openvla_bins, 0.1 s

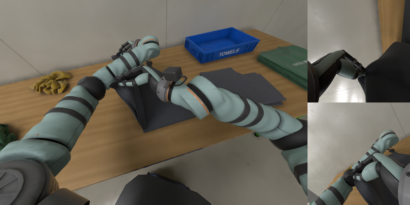R -88 -62 282, -98 18 9, -9 -79 61, 0, tips 9 30 105, 18 41 105, 1 45 106. L -175 -267 554, -87 29 40, 15 92 -35, 0, tips 14 -30 105, 17 -41 105, 4 -39 105. Base. Head 18 38. Camera 431, -8 -59 -80

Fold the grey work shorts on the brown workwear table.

133 129 131 128 128 128 0 128 128 128 128 128 128 128 128 128 132 128 131 128 130 128 0 128 128 128 128 128 128 128 128 128 128 128 128 128 128
